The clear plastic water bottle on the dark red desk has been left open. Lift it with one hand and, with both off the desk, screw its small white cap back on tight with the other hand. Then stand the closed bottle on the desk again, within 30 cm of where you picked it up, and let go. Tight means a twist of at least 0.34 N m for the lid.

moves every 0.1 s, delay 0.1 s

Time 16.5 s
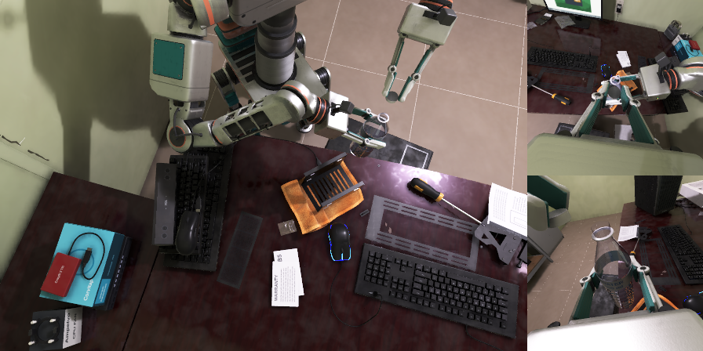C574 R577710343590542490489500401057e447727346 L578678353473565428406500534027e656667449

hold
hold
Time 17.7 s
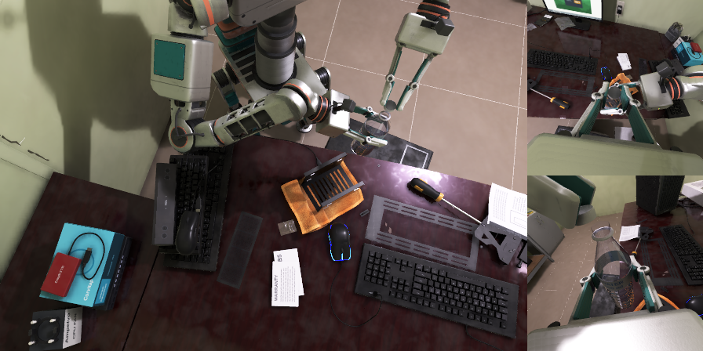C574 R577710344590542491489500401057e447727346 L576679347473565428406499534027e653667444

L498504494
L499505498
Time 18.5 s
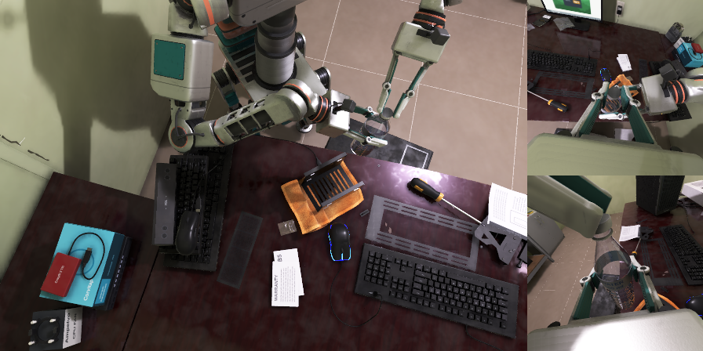C574 R577710343590542491489500401057e447727346 L575682345473564428406500534027e653669443

L500501500500500499519
hold
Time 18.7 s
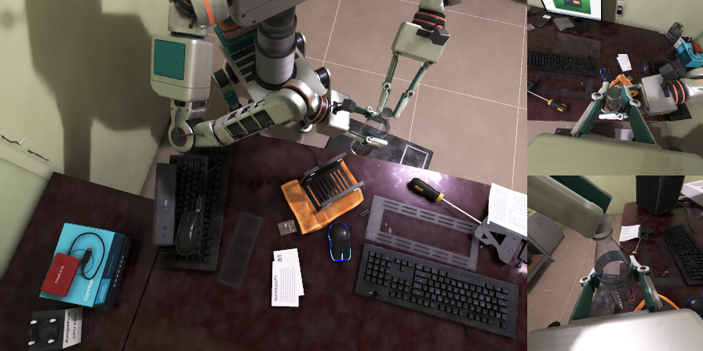C574 R577710343590542491489500401057e447727346 L575682345473564428406500534027e653669443

hold
hold
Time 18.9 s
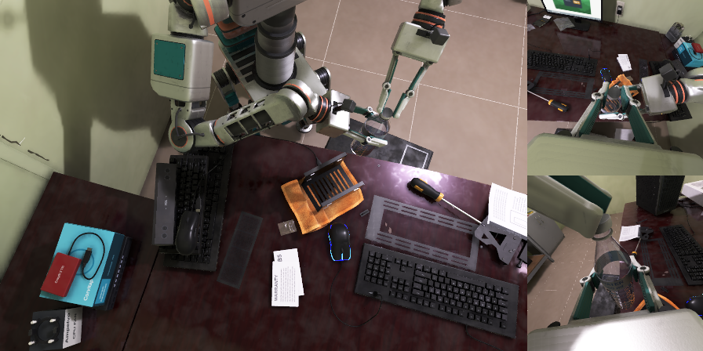C574 R577710343590542491489500401057e447727346 L575682345474564428406500534038e653669443

hold
hold
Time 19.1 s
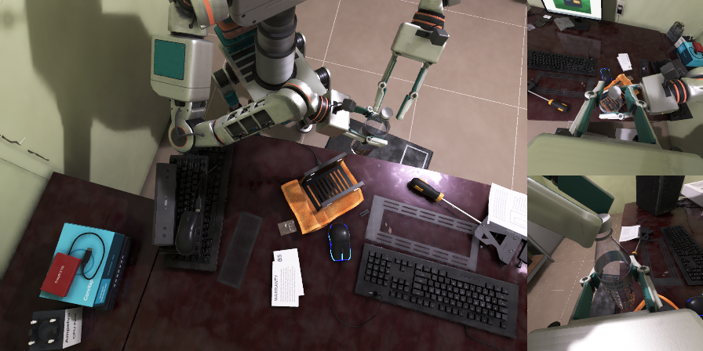C574 R577709343590542491490500401057e447727346 L575682345474564428406500534046e653669443

L500500500501499500500
L499500500507495498500
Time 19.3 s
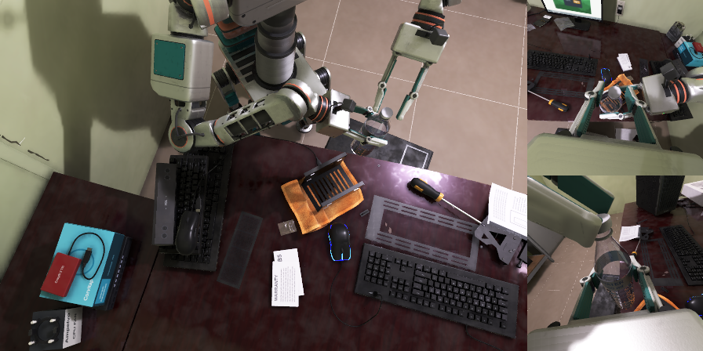C574 R577710343590542491490500401057e447727346 L575682345474564428406500534046e653669443

L499500499513491496500
L498499499518488495500
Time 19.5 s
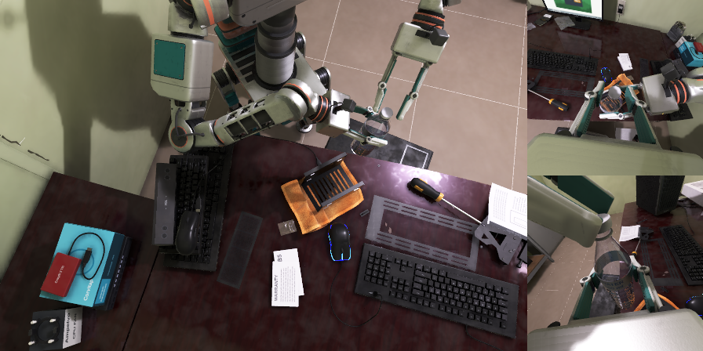C574 R578710343590542491489500401057e447727346 L575682345476567430405500532046e651665441

L498500499520487494500
L499500499521487495500
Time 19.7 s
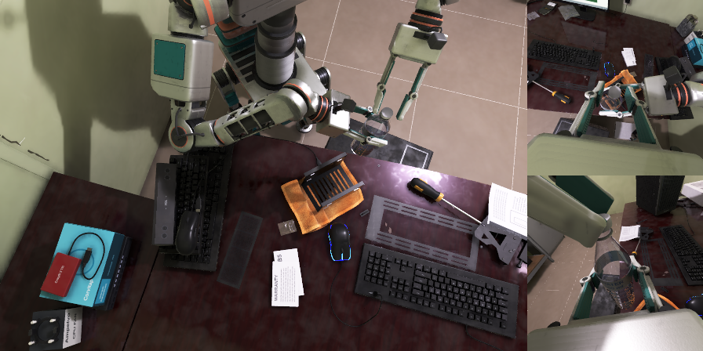C574 R577710343590542491489500401057e447727346 L575682345483575436403499525046e646658437

L500500499521487495500
L499499499522486496500
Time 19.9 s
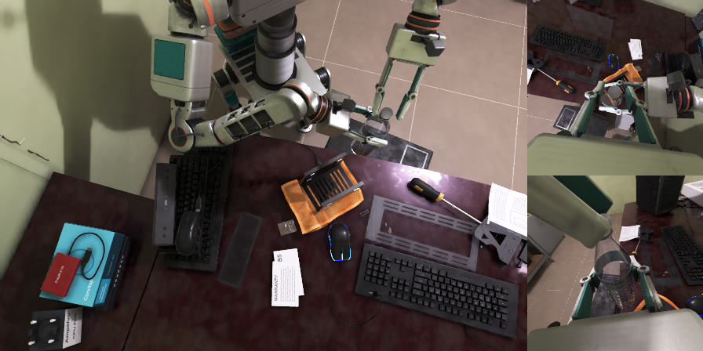C574 R577710343590542491489500401057e447727346 L575682345491584447401499516046e641652433

L499499499522486497500
L499499499522486498500
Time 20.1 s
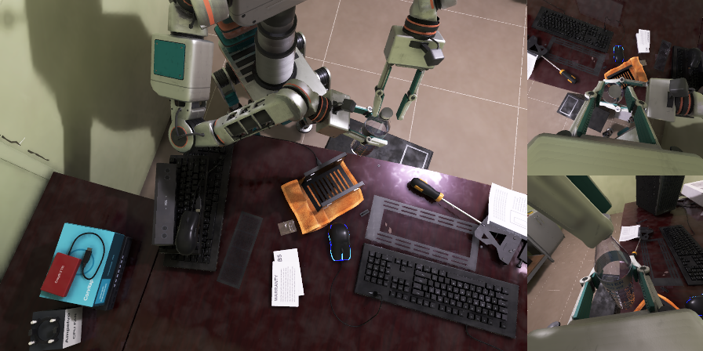C574 R577710343590542490489500401057e447727346 L574682345496590458400500508046e635646429

L500500499521486499500
L500500499521486500500
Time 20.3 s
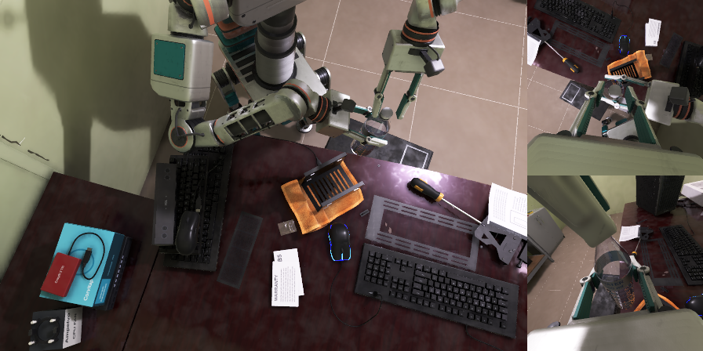C574 R577710343590542490489500401057e447727346 L574682344499594466400500502046e628642426

L500500499521486500500
L500500499521487501500
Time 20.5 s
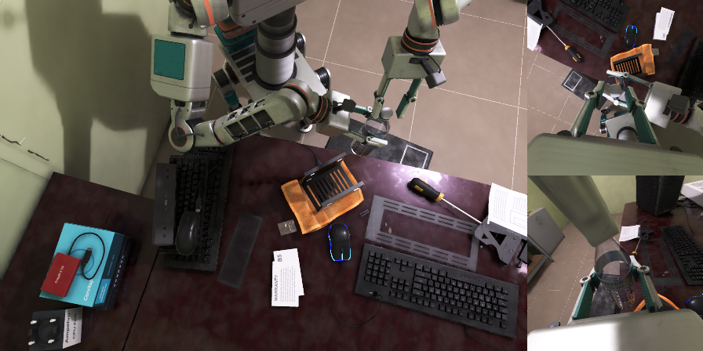C574 R577710343590542490489500401057e447727346 L575682344501598478400500494046e622639423

L500500499520484502500
L500499499514470503500
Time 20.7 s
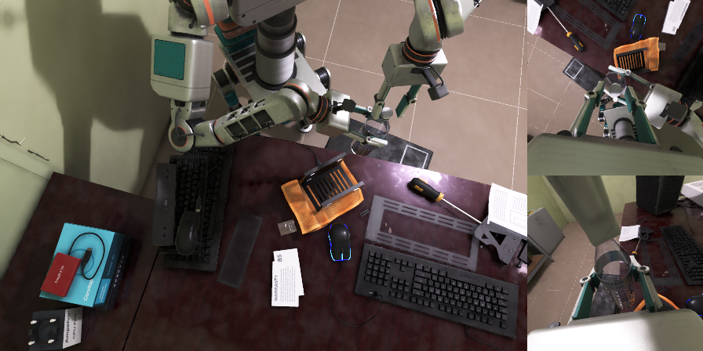C574 R577710343590542490489500401057e447727346 L574682344501600493401500484046e614637420

L500499499507454503500
L500499500502441501500
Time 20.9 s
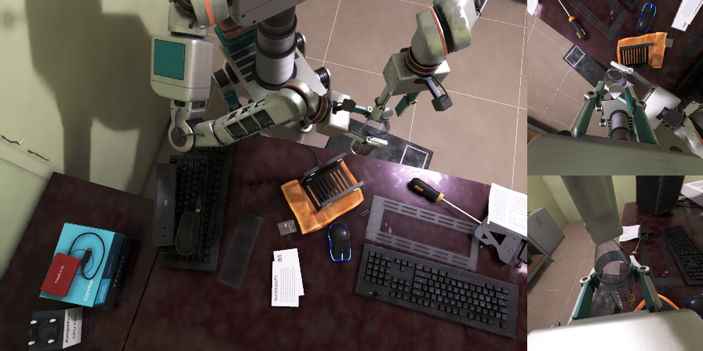C574 R577710343590542491489500401057e447727346 L574682344500600499405500470046e610637418

L500500500500436500500
L500500500500434500500
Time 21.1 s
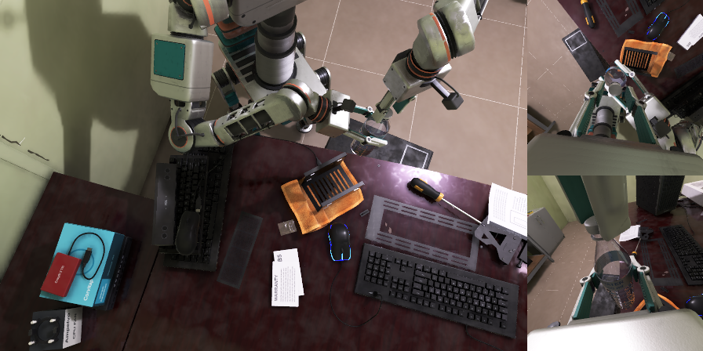C574 R577710344590542491489500401057e447727346 L574682344500600500420500439046e610637417

L500501500500434500500
L500500500500433500500e502510497
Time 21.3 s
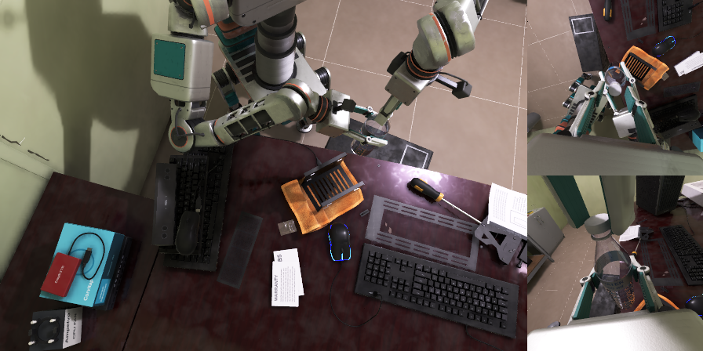C574 R577710343590542491489500401057e447727346 L574682344500600500448500414046e610638417

L500500500500433500500
L500500500500434500500
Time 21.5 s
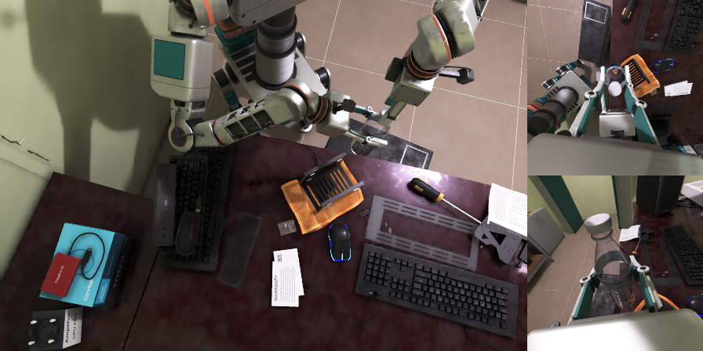C574 R577710343590542491489500401057e447727346 L574682344500600500493500400046e610640416

L500500500500434500500
L500500500500434500500
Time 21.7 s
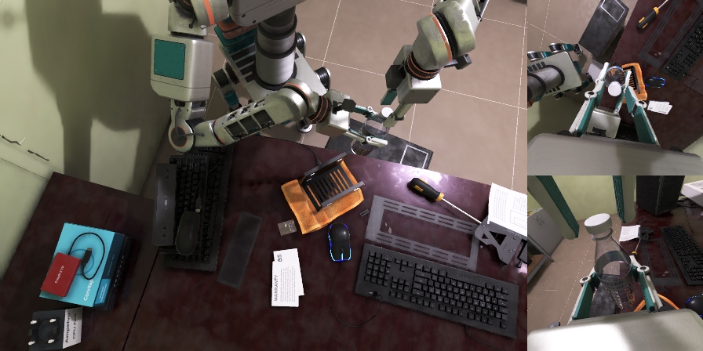C574 R577710343590542491489500401057e447727346 L575682344500600500530500405046e610641416

L500500500500433500500
L500500500500433500500
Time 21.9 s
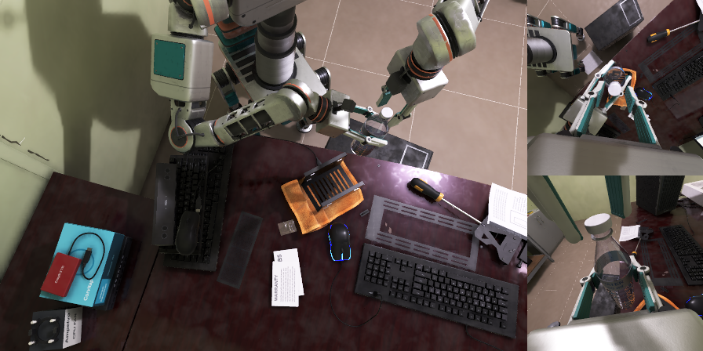C574 R577710343590542491489500401057e447727346 L575682344500600500563500423046e611643415

L500500500500437500500e501511496
L500500500500455500500
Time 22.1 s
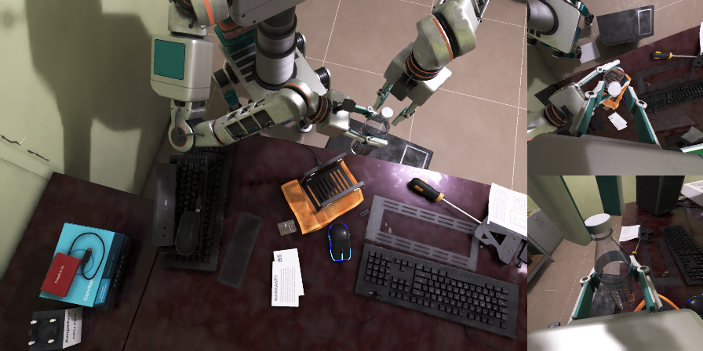C574 R577710343590542491489500401057e447727346 L575682344500600500583500444046e611644415

L500501501500475500500
L500500500
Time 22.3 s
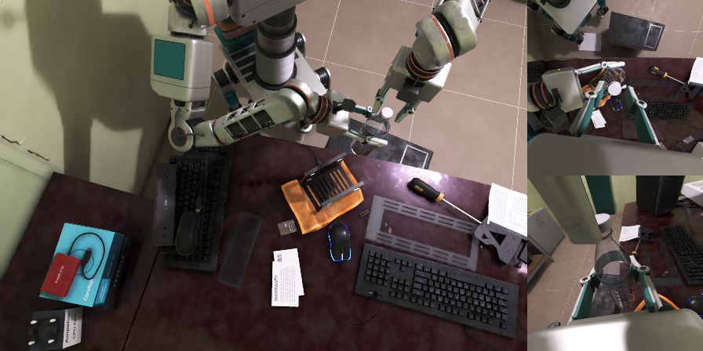C574 R577710343590542491490500401057e447727346 L575682344500600500595500469046e611645414

hold
hold
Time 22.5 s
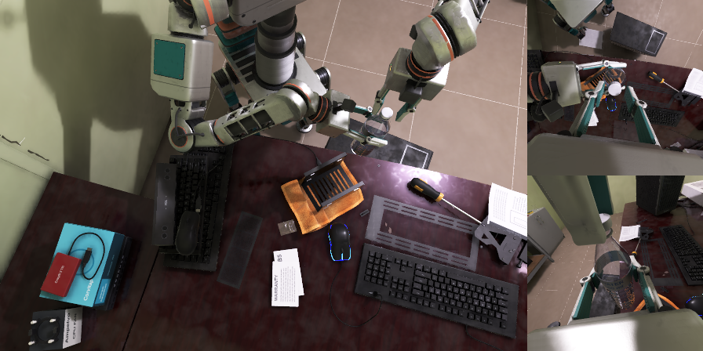C574 R577710343590542491490500401057e447727346 L574682344500600500596500471046e611646414

hold
L500500500500500500460
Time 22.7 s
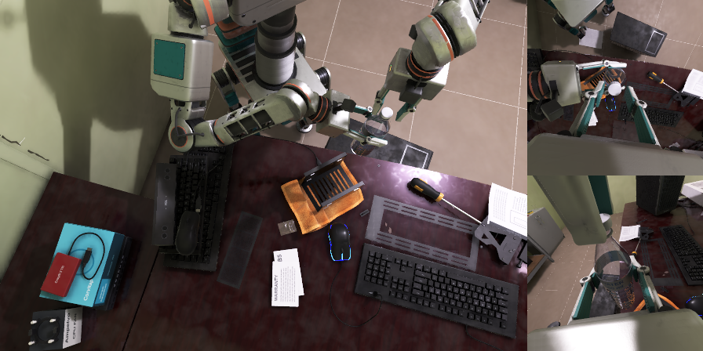C574 R577710343590542491490500401057e447727346 L575682344500600500596500472046e611646414

L500500500500500500460
L500500500500500500460
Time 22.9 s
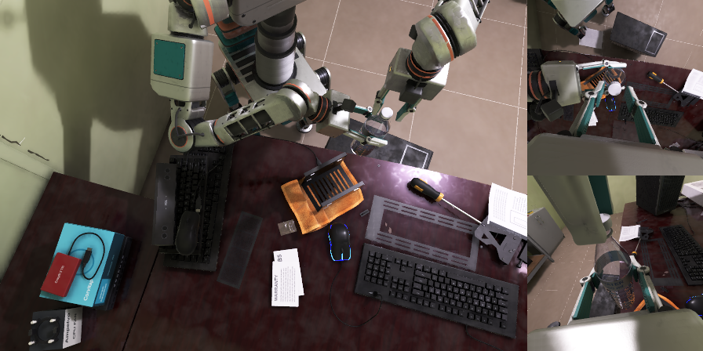C574 R577710343590542491490500401057e447727346 L575682344500600500596500472040e611646414

L500500500500500500460
hold
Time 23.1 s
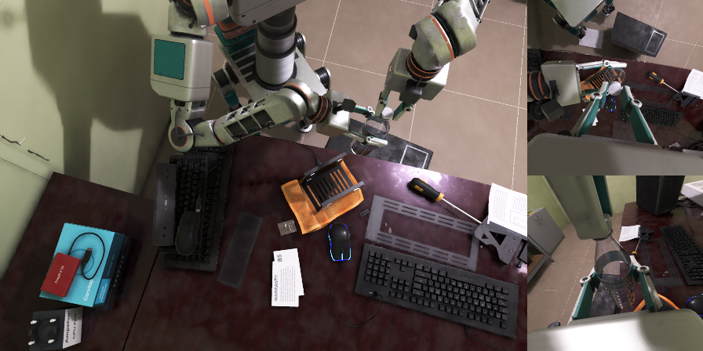C574 R577710343590542491489500401057e447727346 L575682344500600500596500472027e611646414

hold
L500500500500511500500
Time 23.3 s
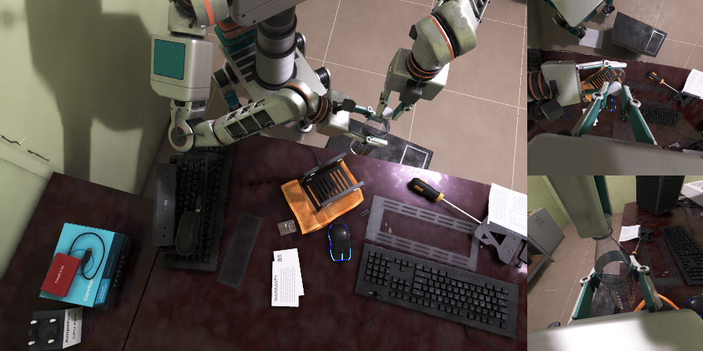C574 R577710343590542491489500401057e447727346 L575682344500600500596500472027e611646414

L500500500500530500500
L500500500500549500500
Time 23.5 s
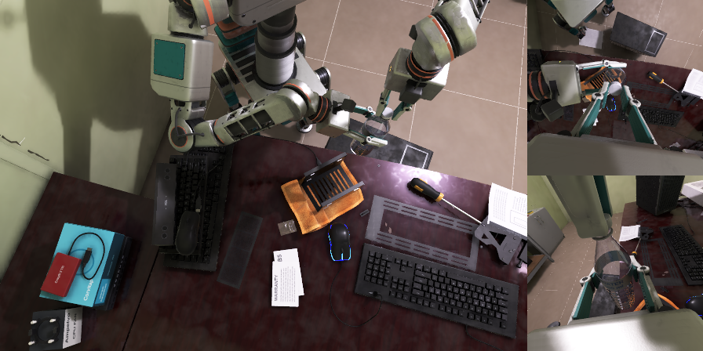C574 R577710343590542491489500401057e447727346 L574682344500600500592500461027e611645414

L500500500500563500500
L500500501500569500500
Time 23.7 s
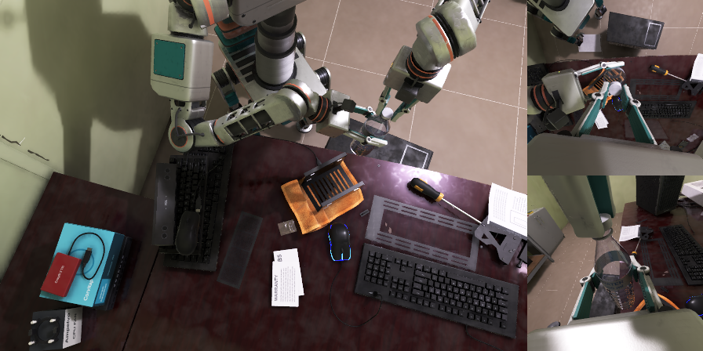C574 R577710343590542491489500401057e447727346 L575682344500600500580500440027e611643415

L500500500500572500500
L500500500500572499500e499492503
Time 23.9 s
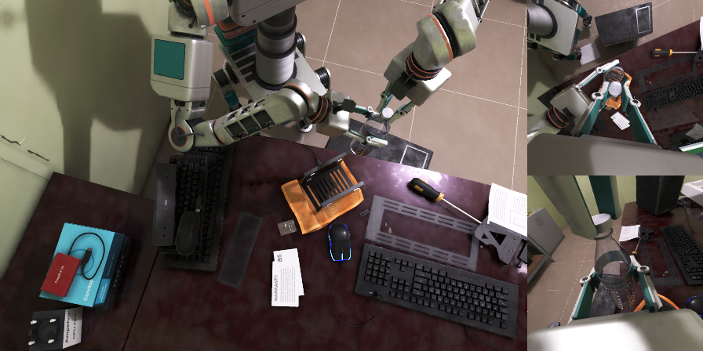C574 R577710343590542491489501401057e447727346 L575682344500600500542500409027e611642416

L500500500500573499500
R500500500499500500500 L500501501501573499500
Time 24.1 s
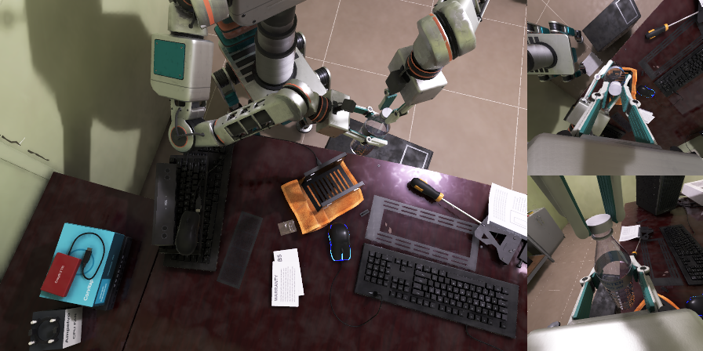C574 R577710343590542491489501401057e447727346 L574682344500600499512499401027e611641416

L500501501501573499500
L500500501501573499500
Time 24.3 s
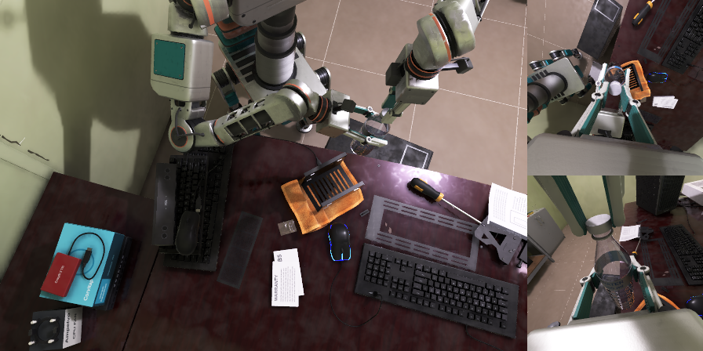C574 R578710343590542491489500401057e447727346 L574682344500600499461499408027e611639417

L500500500501573499500
L500500500501573499500
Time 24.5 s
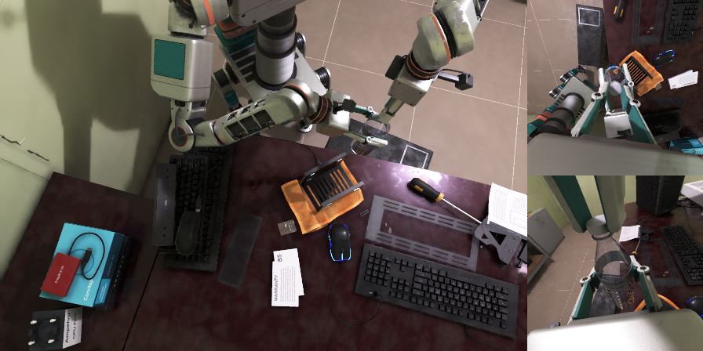C574 R578710344590542491489500401057e447727346 L574682344500600499435499424027e610638417

L501500500501573499500e497495502
L501500501500573499500
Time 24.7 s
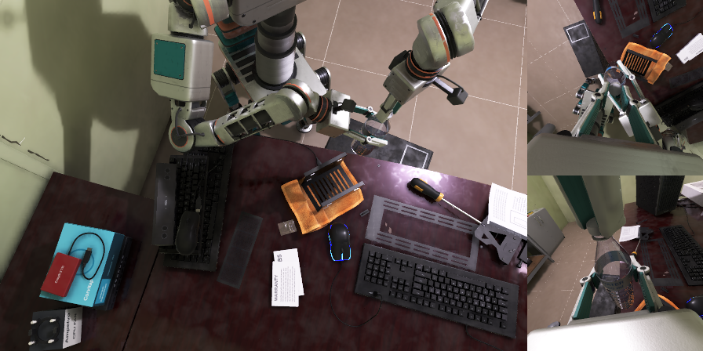C574 R578710343590542490489500401057e447727346 L574682344499600500406499467027e610637418

L501500501500573499500
L501500500500573499500
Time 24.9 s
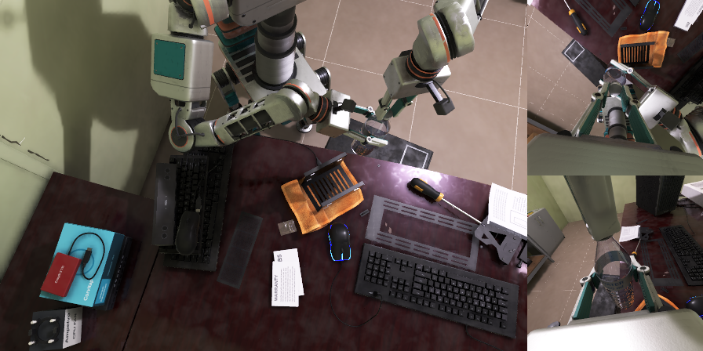C574 R578710343590542490489500401057e447727346 L574682344499600500400499508027e610636418

L500500500500573499500
L500500500500573499500
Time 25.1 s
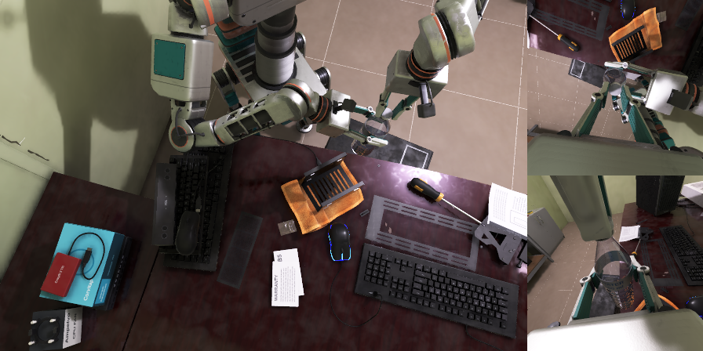C574 R578710343590542490489500401057e447727346 L574682344499600500407499538027e610635419

L500500500500573499500
L501500500500572499500
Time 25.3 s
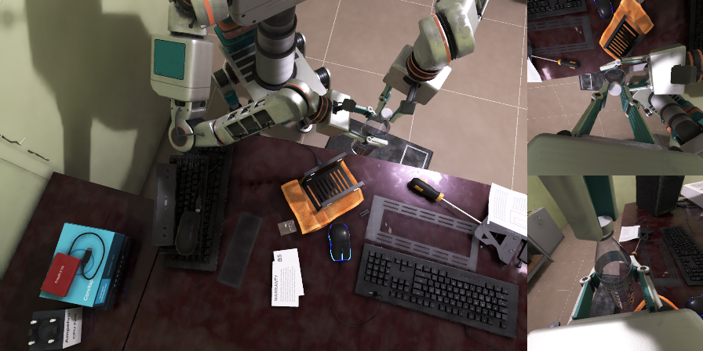C574 R578710343590542490489500401057e447727346 L574683344499600500438499579027e609634419

L501500500499570499500
L501500500499565499500
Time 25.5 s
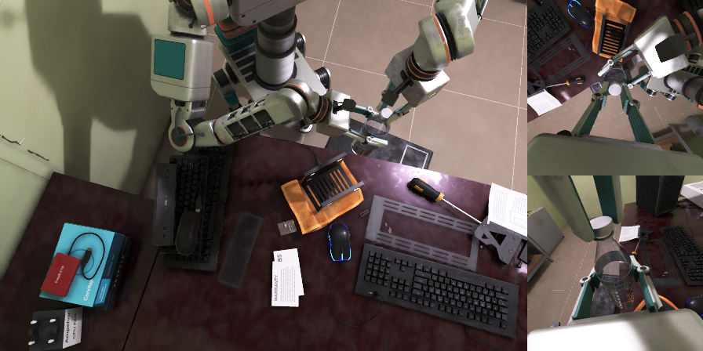C574 R578710343590542490489499401057e447727346 L574683344499600501474499597027e609633419

L501500500499556499500
L500500500499546499500
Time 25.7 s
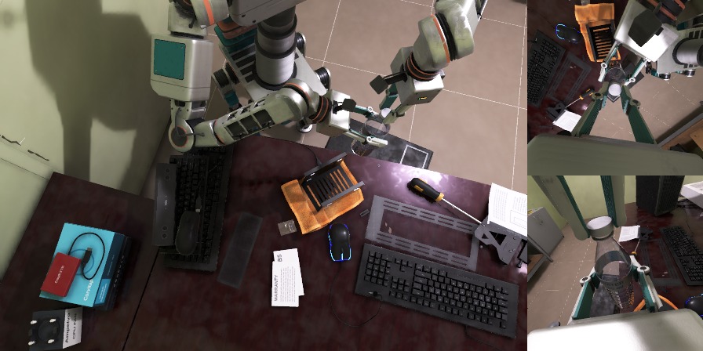C574 R578710343590542490489499401057e447727346 L575683344499600500508500600027e609632420

L499500500500536499500
L499500500500526500500e500502499
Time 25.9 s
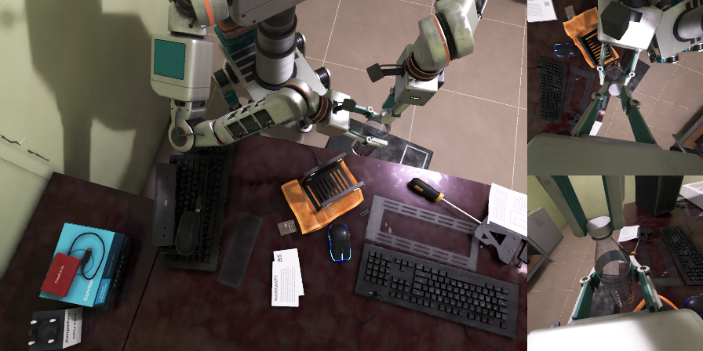C574 R577710343590542489488499401058e447727346 L575683344500600500529500596027e608632420

R500499501501499500497
R500500501501498500506
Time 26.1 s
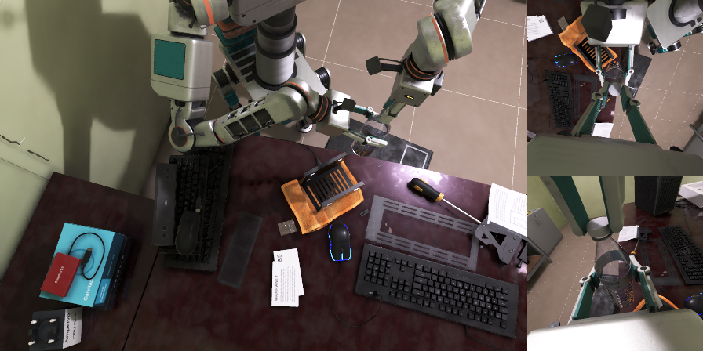C574 R577710343590542489488500401058e447727346 L574683344500600501539500592027e608632419

hold
hold
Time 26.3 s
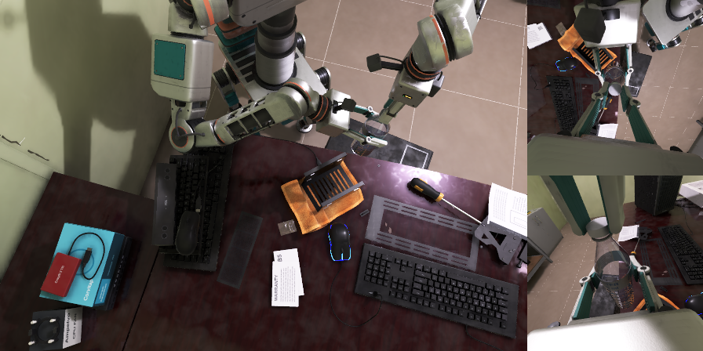C574 R577710343590542490489500401057e447727346 L575683344500600501540500592027e608633419

hold
R500500501500499500500
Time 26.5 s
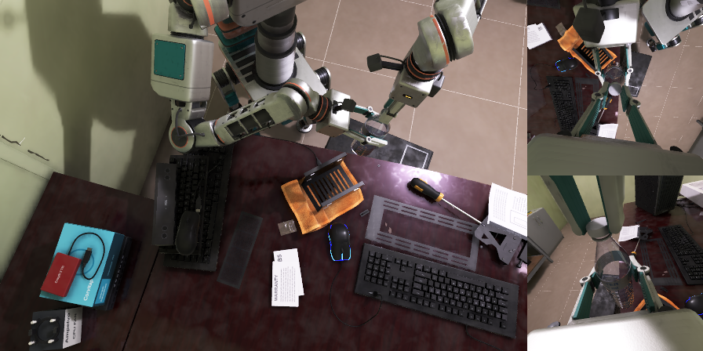C574 R577710343590542490489500401057e447727346 L574683344500600501540500592027e608633419

hold
L500499500
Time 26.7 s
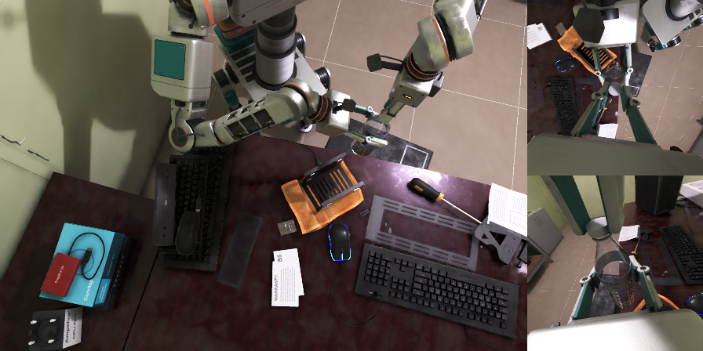C574 R577710343590542490488500401057e447727346 L574683344500600501540499592027e608633419

hold
hold
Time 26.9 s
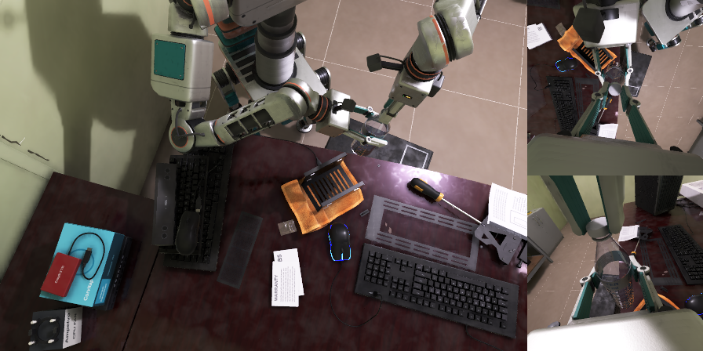C574 R577710343590542490488500401057e447727346 L574683344500600501540499592027e608633419

R500500500500499500492
hold
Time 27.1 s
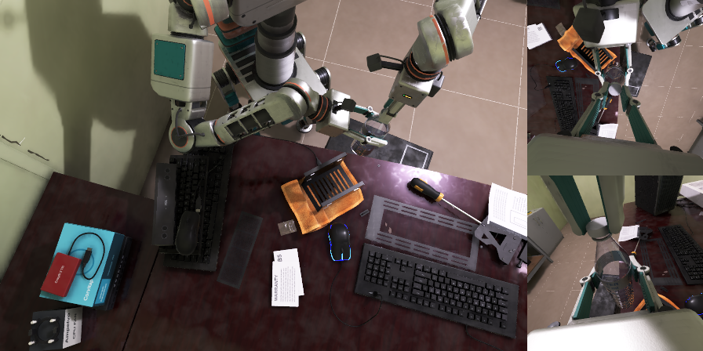C574 R577710343590542490488500401057e447727346 L574683344500600501540499592027e608633419

hold
R500500501500499500504
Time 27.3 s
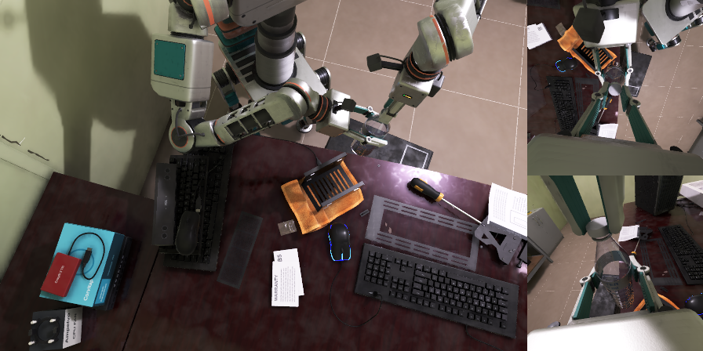C574 R577710343590542490488500401056e447727346 L574683344500600501540500592027e608633419

L500499500499505500500
L500499500499511500500
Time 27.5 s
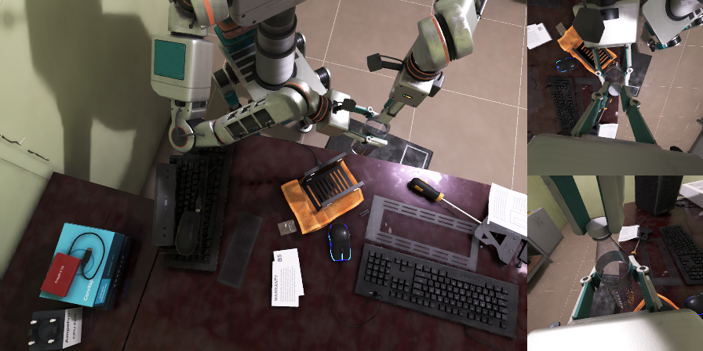C574 R577710343590542489488500401055e447727346 L574683344500600501541500591027e608633419

L500499500499516500500
L500500500499519500500
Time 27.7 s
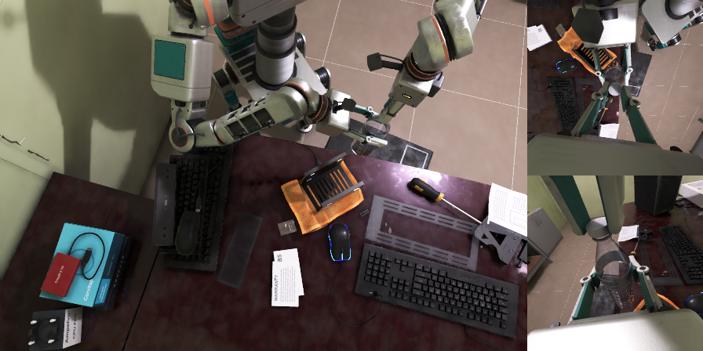C574 R577710343590543489487500401056e448727346 L574683344500600500545500589027e608632419

L500500499500517500500
R500500501500497500504 L500500499500512500500
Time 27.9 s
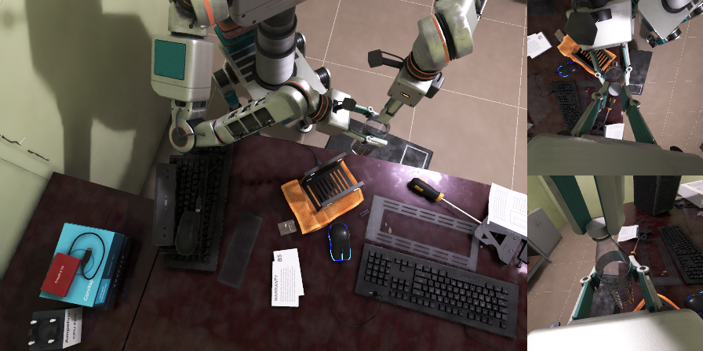C574 R577710343590543488487500401056e448727346 L574683344500600500553500585027e608632420

hold
L500499500499504499500
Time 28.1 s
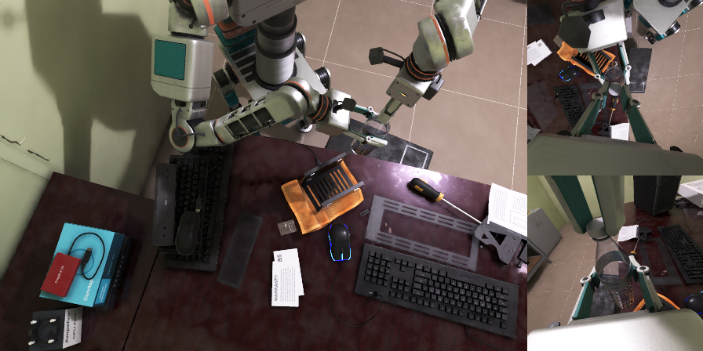C574 R577710343590543489488500401056e448727346 L574683344499600501558499581027e608632419

hold
hold
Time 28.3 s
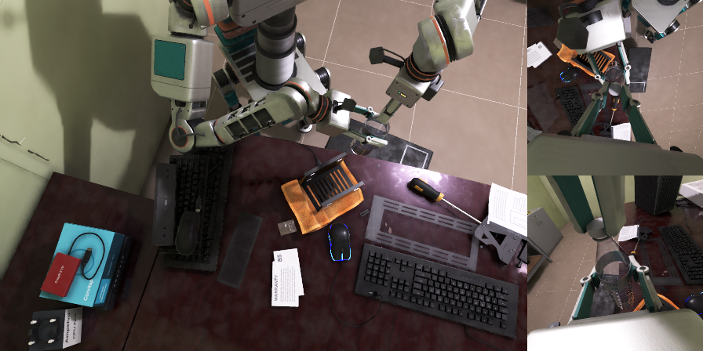C574 R578710343590543489488500401055e448727346 L574683344500600501559499581027e608632419

hold
R499500500
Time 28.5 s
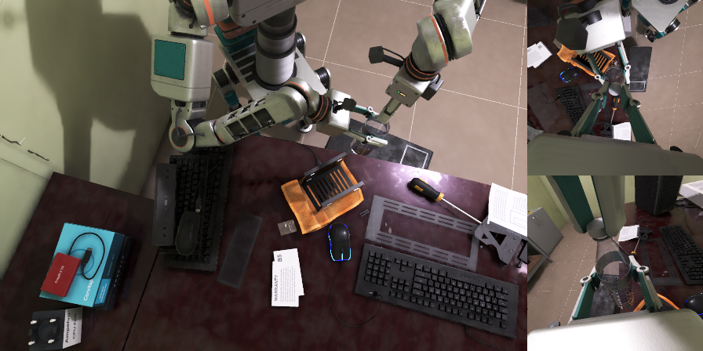C574 R577710343590543489488500401055e448727346 L574683344500600501559500581027e608632419

hold
hold
